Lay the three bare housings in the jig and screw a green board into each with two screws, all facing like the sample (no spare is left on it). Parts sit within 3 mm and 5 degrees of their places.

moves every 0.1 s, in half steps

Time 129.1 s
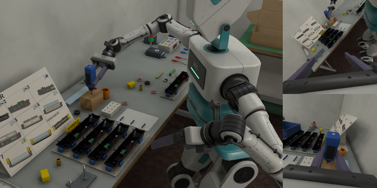C532 R440721630458542419411500546042e535667705 L527684470447566553584534542128e617691447

R500442500
R500420500
R502420498
R515432489500492500500
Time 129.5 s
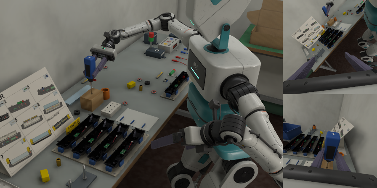C532 R440706630458543420411500546042e539665706 L527684470447566553584534542128e617691447

R530448476500484500500
R553476452500476500500
R576504432498468500500
R585526426498466500500
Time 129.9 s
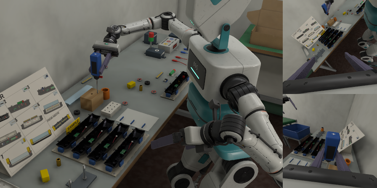C532 R449700623470543415406500533042e538664706 L527684470447566553584534542128e617691447

R580536429500470500500e487496493 Le500502500
R559542443500474500500
R535542460500480500500
R517530479500488500500
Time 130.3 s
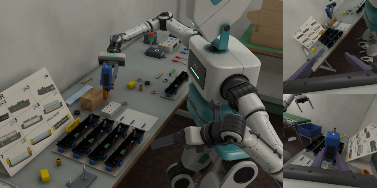C532 R464709609489543410401500512042e534664704 L527684470447566553584534542128e617691447

hold
hold
hold
hold
hold
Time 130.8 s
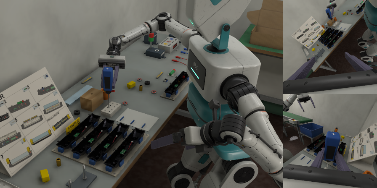C532 R465711607492543410400500509042e533664704 L527684470447566553584534542128e617691447

R500498500498500500500
hold
hold
hold
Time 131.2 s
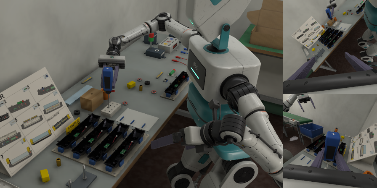C532 R465711607492542410400500509042e533664704 L527684470447566553584534542128e617691447

R502508500502500500500
R504518499
R504520499
R502516500
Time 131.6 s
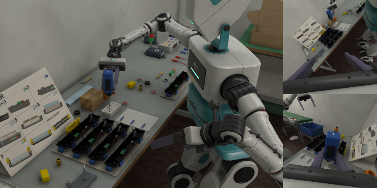C532 R465715607492543410400500509042e533664704 L527684470447566553584534542128e617691447

R500512502
R502508502
R502508502
hold
